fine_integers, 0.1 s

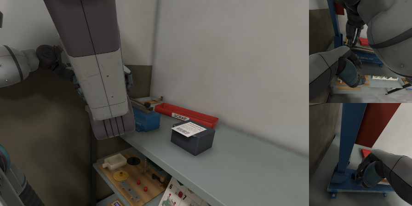R 465 317 119, 0 0 -100, 94 -35 0, 19, tips 21 39 153, 33 77 155, 9 80 155. L 293 272 107, 6 -71 -70, -98 -19 11, 30, tips 21 -33 153, 30 -83 155, 6 -83 155. Base. Camera -27 -439 334, 68 68 -29, 72 -68 10
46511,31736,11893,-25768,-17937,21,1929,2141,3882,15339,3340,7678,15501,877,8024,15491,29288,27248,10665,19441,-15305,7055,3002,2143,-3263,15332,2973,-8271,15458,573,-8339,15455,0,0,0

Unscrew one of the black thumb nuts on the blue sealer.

46513,31742,11875,-25768,-17934,25,176,2362,5860,14687,3229,6744,15177,873,6680,15063,29307,27229,10683,19441,-15305,7054,3063,2164,-3265,15339,2970,-8295,15463,567,-8343,15471,0,-8,1
